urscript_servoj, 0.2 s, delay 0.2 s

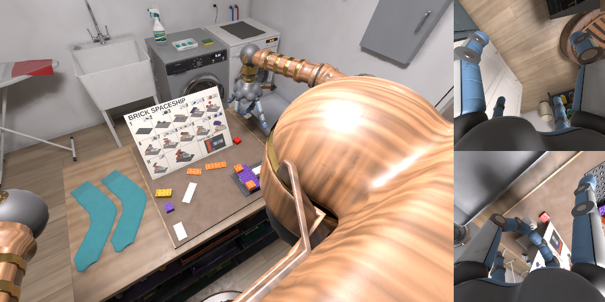R joints 89 82 -92 87 80 -87 -82, 543 -747 1020, 0 -2 -100, 17 99 -2, 1, tips 0 -10 164, 123 0 175, 0 11 164, -124 0 174. L joints -28 77 87 116 -79 -98 4, 554 476 1067, 0 0 -100, 0 -100 0, 195, tips 0 110 179, 110 0 179, 0 -110 179, -110 0 179. Torso joints 423. Base. Head -50 48. Camera 87 -64 1665, 43 -50 -75, -76 -65 0
servoj([1.5567, 1.4229, -1.6135, 1.5174, 1.3981, -1.5157, -1.4356]) # right
rq_move(254) # right
set_thumb([0.000, -0.010, 0.164]) # right
set_index([0.123, 0.000, 0.175]) # right
set_middle([0.000, 0.011, 0.164]) # right
set_ring([-0.124, 0.000, 0.174]) # right
servoj([-0.4900, 1.3356, 1.5192, 2.0193, -1.3772, -1.7190, 0.0620]) # left
rq_move(0) # left
set_thumb([0.000, 0.110, 0.179]) # left
set_index([0.110, 0.000, 0.179]) # left
set_middle([0.000, -0.110, 0.179]) # left
set_ring([-0.110, 0.000, 0.179]) # left
set_torso([0.423])
set_base([0.000, 0.000, 0.0000])
set_head([-0.8662, 0.8438])

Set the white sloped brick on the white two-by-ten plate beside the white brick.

servoj([1.7527, 1.3913, -1.6646, 1.8185, 1.3514, -1.5303, -1.2547]) # right
rq_move(255) # right
set_thumb([0.000, 0.005, 0.150]) # right
set_index([0.128, 0.000, 0.171]) # right
set_middle([0.000, -0.011, 0.144]) # right
set_ring([-0.130, 0.000, 0.170]) # right
servoj([-0.4908, 1.3343, 1.5204, 2.0184, -1.3756, -1.7176, 0.0634]) # left
set_base([0.000, 0.000, -0.0004])
